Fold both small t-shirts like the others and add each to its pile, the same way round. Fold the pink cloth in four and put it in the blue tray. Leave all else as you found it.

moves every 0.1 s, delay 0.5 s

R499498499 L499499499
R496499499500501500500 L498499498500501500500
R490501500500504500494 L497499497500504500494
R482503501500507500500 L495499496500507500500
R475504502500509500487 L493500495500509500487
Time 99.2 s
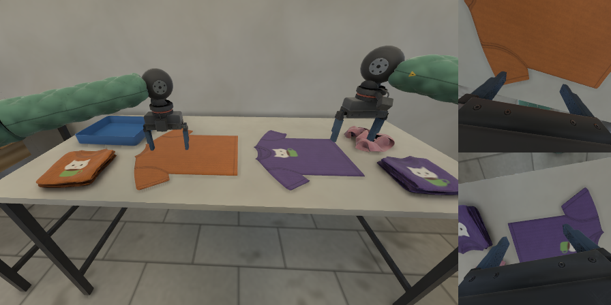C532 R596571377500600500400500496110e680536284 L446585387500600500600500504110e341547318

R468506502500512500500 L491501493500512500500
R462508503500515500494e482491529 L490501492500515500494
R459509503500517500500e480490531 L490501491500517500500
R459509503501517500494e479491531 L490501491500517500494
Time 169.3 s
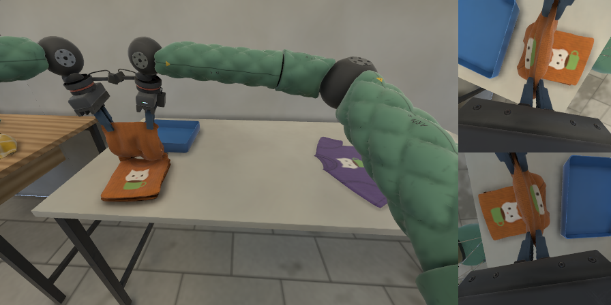C532 R434566385478596515489482598007e571523359 L404566382516597519510518402008e319515269

R503514481505500501500 L503513481504500501500
R503513481505500501500e499500500 L503513481504500501500
R504514481504500500500e498500500 L503514481505500500500
R503514481504499500500e496503501 L503514481505500500500
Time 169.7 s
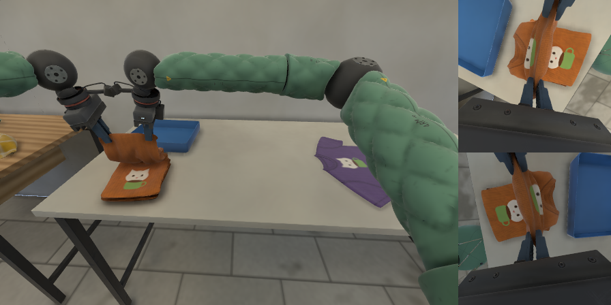C532 R435572377477595521489476596007e574524359 L405572373515595526511524404008e314524262

R503515481505499500500e495506502 L502515482505500501500
R503515482505500501500 L503514483504500501500
R503515483505500501500 L503514483504500500500
R503516484505500500500 L503516483505500500500
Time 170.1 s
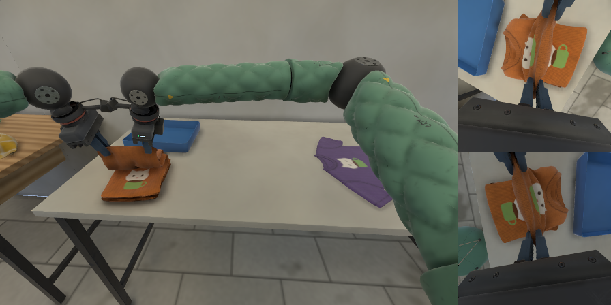C532 R436579369476593528490469594007e575522359 L406579366514594532510531405008e310531256

R502516483504500500500 L502517483505500501500
R502515484504500501500 L502515484504500501500
R503514486504500501500 L503514486504500500500
R503512489504500500500 L502511488503500500500
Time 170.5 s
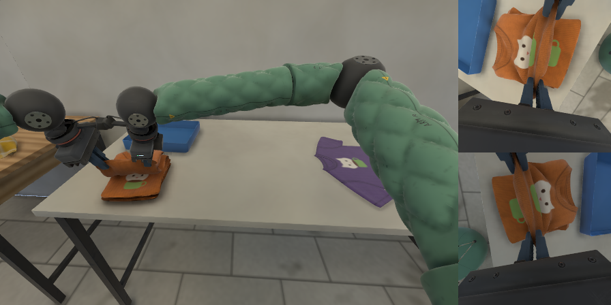C532 R436586361475591534490462592007e574524359 L407586358513591539510537408008e308538249

R502509491 L502508491502500500500
R501506493502500500500 L501505494502500500500
L501502496
hold
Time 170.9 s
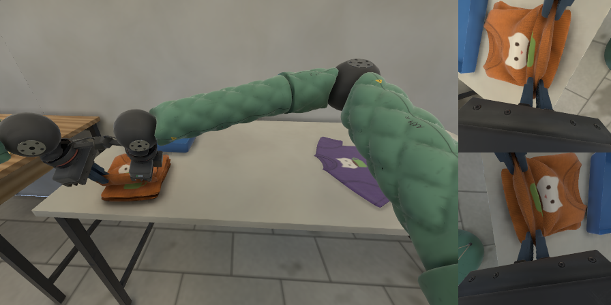C532 R437592356475588540490457590007e573525360 L407593352513589544509543410008e306544245

hold
L501500499
hold
hold
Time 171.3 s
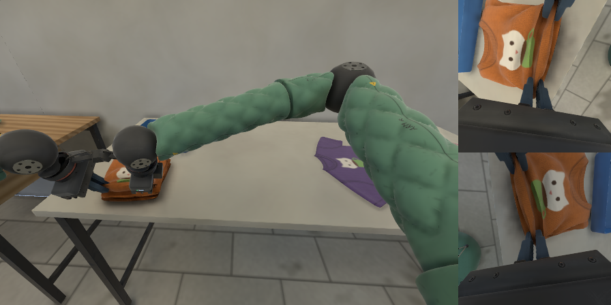C532 R437597352474586544490453588007e571526360 L407597349513587548509547412008e305549240

R501499499500500500511 L501499499500499500510
hold
L501500499499500500500
hold
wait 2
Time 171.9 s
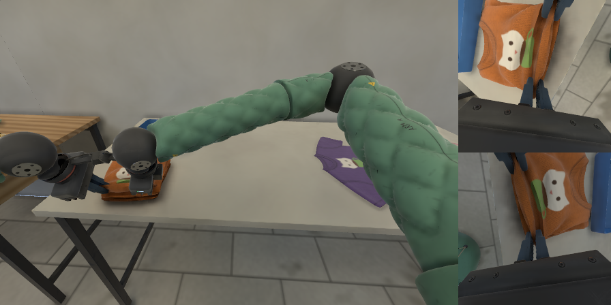C532 R437597352475586544490453588007e571526360 L407597349513587548509547412008e305549240

R501498499500500500512 L501497499500500500512
R501497499
R501497499500500500506 L501497499500500500506
R501497499 L501496499
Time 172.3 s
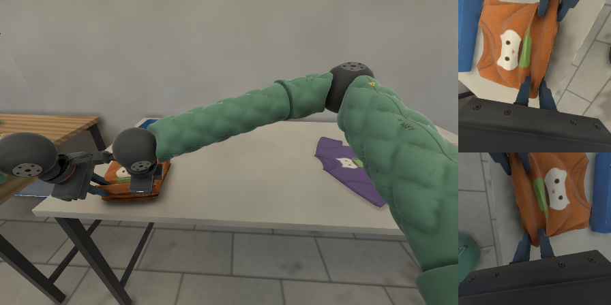C532 R437597352475586544490453588018e571526360 L407598349513587548510547412018e305548241

R501495497 L501494498
R501491495 L501492495
R501488494 L501488494499500501500
R501486495498501500500e498492498 L501486495498500501500
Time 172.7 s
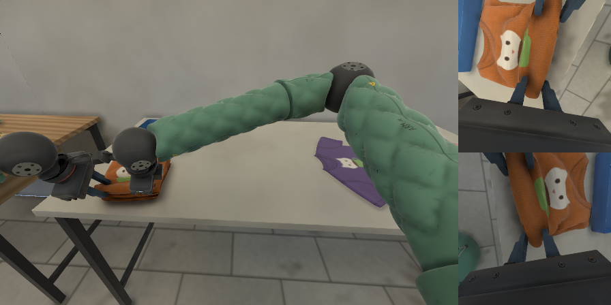C532 R437597352475586543490453588036e571526360 L407597348513587548510547412036e305548240

R502481496496502498500e497491498 L502481497496501501500
R501475497494502497500e497491498 L501475497494501502500
R506476499492503496500 L504476499492502503500
R516481503490504495500 L510481504490503504500
